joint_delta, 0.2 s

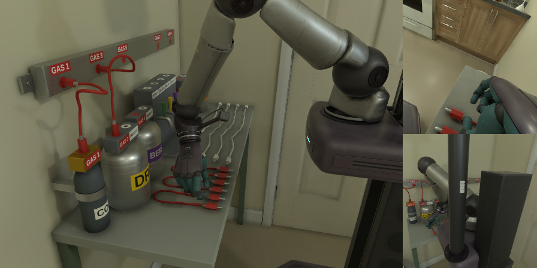R joints -31 61 -35 104 -104 -74 43, 393 137 45, -31 -1 -95, -2 100 0, 14, tips 17 27 106, 17 67 108, 7 44 74, -10 40 66, -22 39 60. Torso joints 698. Base. Camera 239 761 508, 23 -88 -41, -97 -26 0

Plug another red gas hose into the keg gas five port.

R503510506502508506489501t500499501i500500500m500500500r500500500l500500500 B500500500
